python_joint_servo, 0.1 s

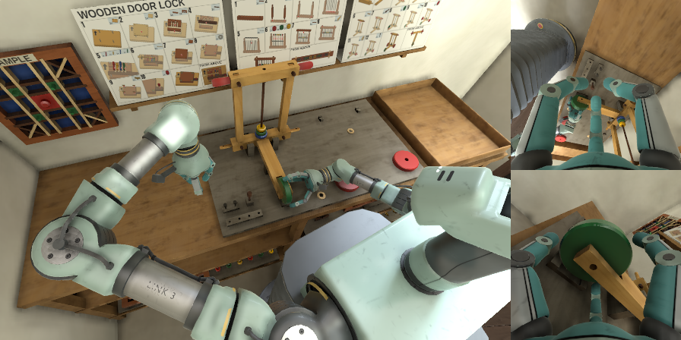R joints 17 31 -31 75 146 -74 -13, 456 -94 885, 16 98 -10, 92 -11 37, 118, tips 0 -67 147, 58 33 147, -58 33 147. L joints 106 46 -92 107 142 -117 -34, 470 229 1165, 0 0 -100, 71 71 0, 28, tips 0 22 146, 19 -11 146, -19 -11 146. Torso joints 471. Base. Camera 69 275 1780, 49 -28 -83, -48 -88 2
right.servo_j([0.291, 0.537, -0.543, 1.310, 2.555, -1.289, -0.227])
right.gripper.move(0.118)
right.move_thumb(0.000, -0.067, 0.147)
right.move_index(0.058, 0.033, 0.147)
right.move_middle(-0.058, 0.033, 0.147)
left.servo_j([1.842, 0.799, -1.603, 1.867, 2.481, -2.049, -0.590])
left.gripper.move(0.028)
left.move_thumb(0.000, 0.022, 0.146)
left.move_index(0.019, -0.011, 0.146)
left.move_middle(-0.019, -0.011, 0.146)
torso.move(0.471)
base.move(0.000, 0.000, 0.000)

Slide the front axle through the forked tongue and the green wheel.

right.servo_j([0.283, 0.594, -0.526, 1.315, 2.604, -1.342, -0.213])
right.move_thumb(0.000, -0.068, 0.147)
right.move_index(0.059, 0.033, 0.147)
left.gripper.move(0.027)
left.move_index(0.018, -0.010, 0.146)
